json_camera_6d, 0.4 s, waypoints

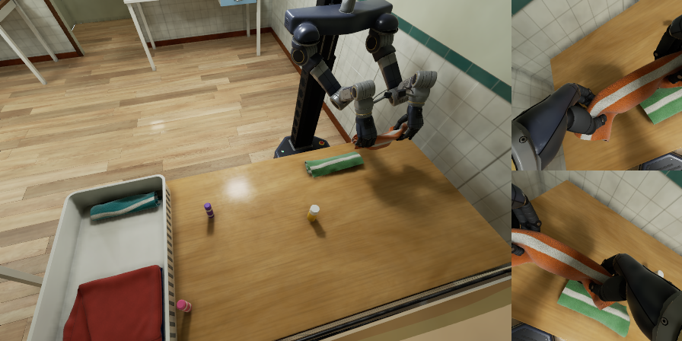R 484 -135 1021, 13 38 92, 25 88 -40, 8, tips 19 45 124, 20 74 125, 5 62 131, -12 57 122, -28 57 109. L 648 -171 1045, -21 45 87, -26 -88 40, 11, tips 22 -39 124, 21 -74 125, 9 -56 129, -12 -58 122, -28 -88 110. Base. Camera 1733, -1 -59 -80
{"right": {"position": [0.484, -0.135, 1.021], "rotation": [0.959, -0.283, -0.014, 0.254, 0.881, -0.399], "gripper": 0.008, "thumb": [0.019, 0.045, 0.124], "index": [0.020, 0.074, 0.125], "middle": [0.005, 0.062, 0.131], "ring": [-0.012, 0.057, 0.122], "little": [-0.028, 0.057, 0.109]}, "left": {"position": [0.648, -0.171, 1.045], "rotation": [-0.943, 0.139, -0.302, -0.257, -0.882, 0.395], "gripper": 0.011, "thumb": [0.022, -0.039, 0.124], "index": [0.021, -0.074, 0.125], "middle": [0.009, -0.056, 0.129], "ring": [-0.012, -0.058, 0.122], "little": [-0.028, -0.088, 0.110]}, "base": [0.000, 0.000, 0.000]}

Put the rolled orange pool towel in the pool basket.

{"right": {"position": [0.484, -0.135, 1.021], "rotation": [0.959, -0.282, -0.017, 0.252, 0.882, -0.399], "gripper": 0.000, "thumb": [0.019, 0.073, 0.109], "index": [0.020, 0.069, 0.124], "middle": [0.005, 0.038, 0.120], "ring": [-0.012, 0.056, 0.122], "little": [-0.028, 0.057, 0.109]}, "left": {"position": [0.648, -0.171, 1.045], "rotation": [-0.943, 0.141, -0.303, -0.259, -0.882, 0.393], "gripper": 0.000, "thumb": [0.020, -0.065, 0.111], "index": [0.020, -0.072, 0.125], "middle": [0.005, -0.038, 0.120], "ring": [-0.012, -0.058, 0.122], "little": [-0.028, -0.089, 0.110]}, "base": [0.000, -0.075, 0.000]}
